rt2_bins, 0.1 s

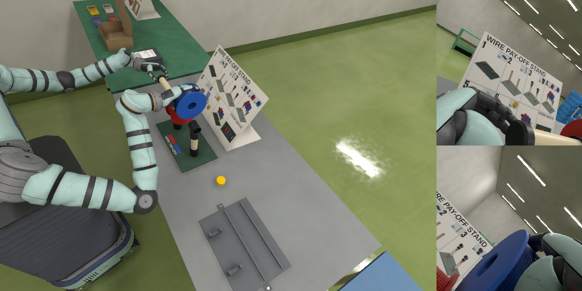R 584 -223 272, 66 -11 -74, 73 -14 67, 81, tips 14 -11 103, 18 95 100, 4 95 102. L 643 58 180, -19 -97 -18, -98 19 0, 30, tips 12 -17 104, 18 -61 105, 3 -60 105. Base. Camera 208 -742 833, 46 42 -78, 75 -66 9

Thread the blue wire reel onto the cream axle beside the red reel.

0 128 128 128 128 128 128 8 127 128 128 128 128 128 128 128 128 128 128 128 128 128 128 207 128 128 128 128 128 128 128 128 128 128 128 128
